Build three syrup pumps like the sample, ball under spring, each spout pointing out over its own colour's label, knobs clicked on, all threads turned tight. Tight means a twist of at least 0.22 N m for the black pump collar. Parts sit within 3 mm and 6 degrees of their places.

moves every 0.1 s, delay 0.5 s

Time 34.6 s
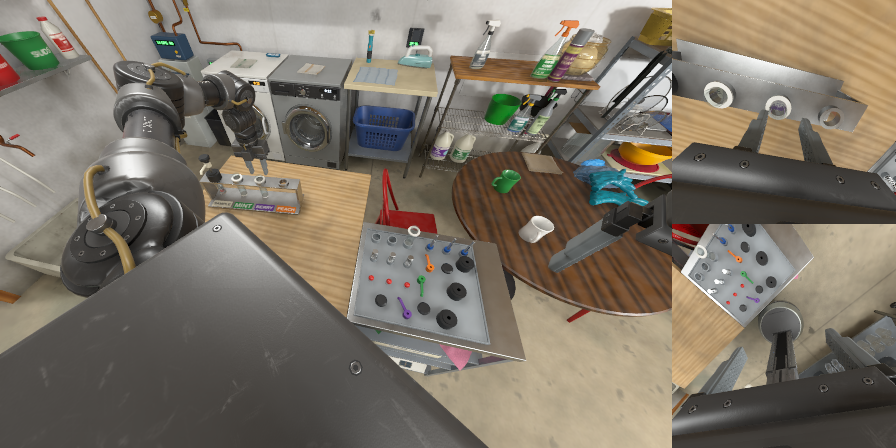C553 R575561269500600500574500433110e591467208 L430640416500600500599500489044e411549362 E542553

L561501476
L560501476
L561502475
L561502476
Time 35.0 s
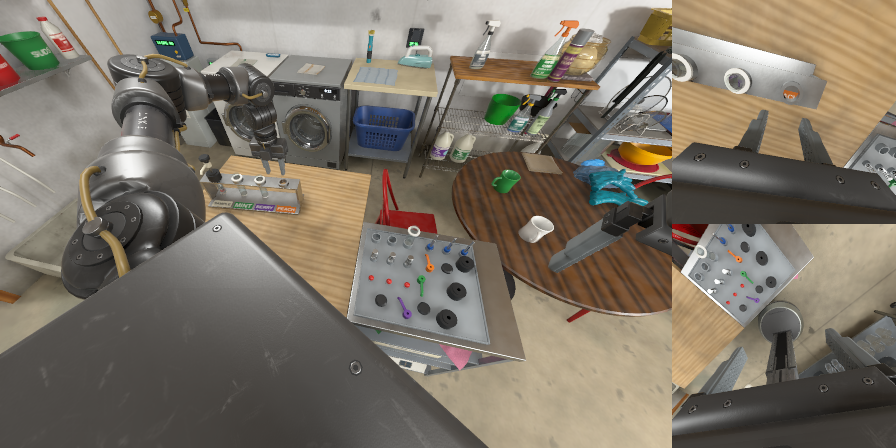C553 R575561269500600500574500433110e591467208 L452636408500600500599500489044e416548364 E542553

L562502476e548497509
L561502476e550492507
L561501476e553493504
L561501476e554498501
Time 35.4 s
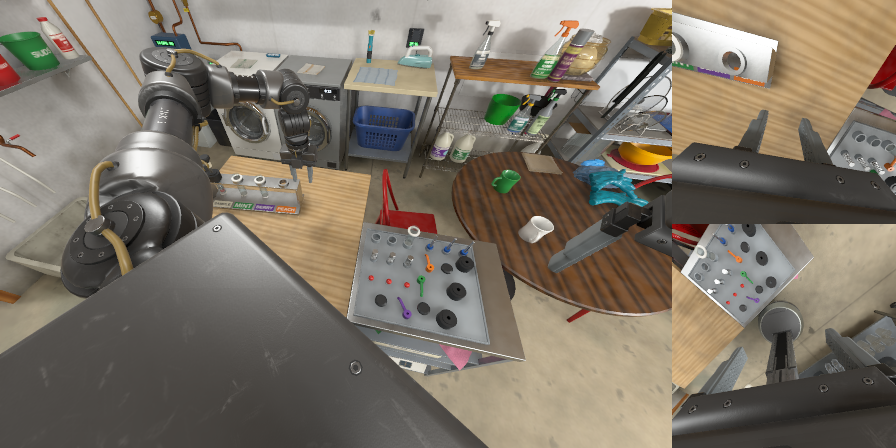C553 R575561269500600500574500433110e591467208 L477637398500600500599500489044e431547369 E542553

L559502476e556502497
L560501476
L560502476
L561504476
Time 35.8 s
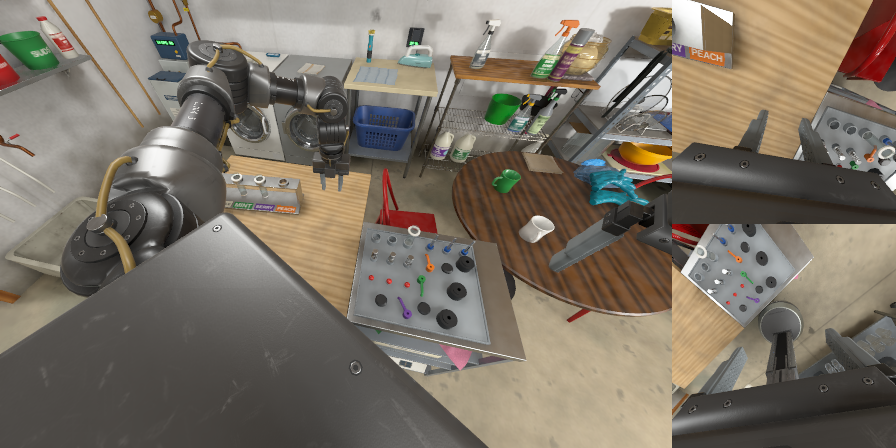C553 R575561269500600500574500433110e591467208 L503638387500600500599500489044e452545372 E542553

L561506476
L558508477
L553511478
L547514481
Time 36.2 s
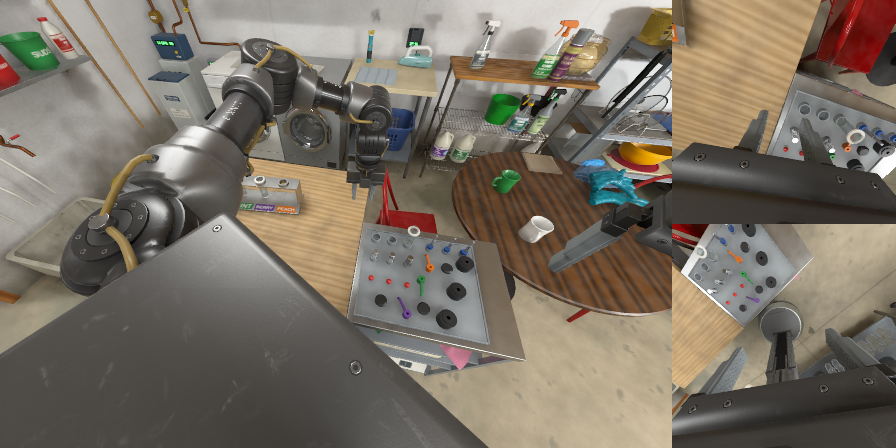C553 R575561269500600500574500433110e591467208 L528638377500600500599500489044e476546370 E542553

L535517486
L525520490
L513520495
L505517499
